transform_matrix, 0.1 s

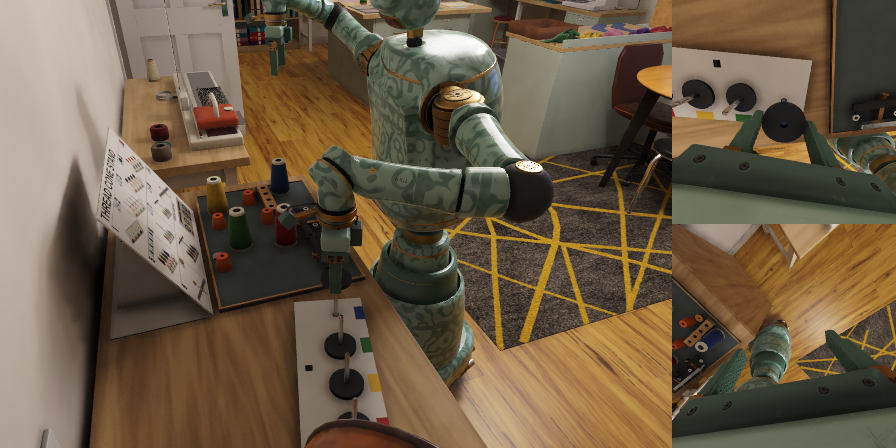R 360 -385 295, 0 0 -100, -34 -94 0, 110. L 398 434 118, 0 0 -100, -30 -95 0, 57. Base. Camera 581 1083 666, -23 -81 -54, -96 26 1
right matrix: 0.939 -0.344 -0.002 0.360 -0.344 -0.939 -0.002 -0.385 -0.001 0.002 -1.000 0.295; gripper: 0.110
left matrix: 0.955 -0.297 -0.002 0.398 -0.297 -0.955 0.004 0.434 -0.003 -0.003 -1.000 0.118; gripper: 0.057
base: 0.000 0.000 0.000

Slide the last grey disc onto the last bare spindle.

right matrix: 0.939 -0.344 -0.002 0.360 -0.344 -0.939 -0.001 -0.385 -0.001 0.002 -1.000 0.295
left matrix: 0.955 -0.296 -0.004 0.398 -0.296 -0.955 -0.003 0.434 -0.003 0.004 -1.000 0.106; gripper: 0.047
